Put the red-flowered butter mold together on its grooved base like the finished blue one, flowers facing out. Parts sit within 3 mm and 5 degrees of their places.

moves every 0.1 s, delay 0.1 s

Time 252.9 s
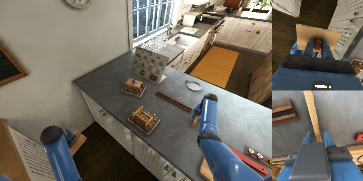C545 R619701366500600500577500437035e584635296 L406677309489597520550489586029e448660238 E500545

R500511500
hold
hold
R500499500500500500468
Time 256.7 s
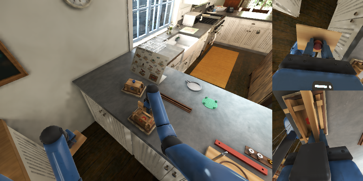C545 R525682370500600501563499577015e543641293 L406677309489597520550489586029e448660238 E500545

hold
R501500501
R501502502499501500500
R501504503
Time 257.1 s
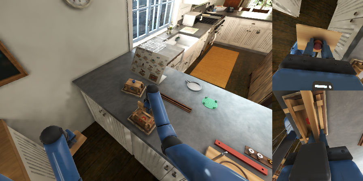C545 R525682370500600501563500577015e543641293 L406677309489597520550489586029e448660238 E500545

R501507503
R501510501
R501512500
R500513500
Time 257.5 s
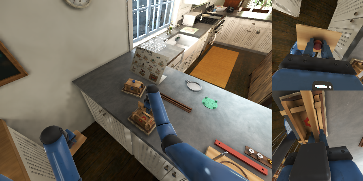C545 R525685371500600500564500577015e543640294 L406677309489597519550489586029e448660238 E500545

R500512499
R500507499
R500503500
R500501500
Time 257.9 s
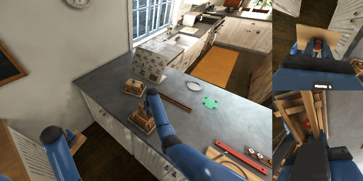C545 R526690371500600500564500577015e543641294 L406677309489597520550489586029e448660238 E500545

R500500500500500499500
hold
R500499500500500500500
hold
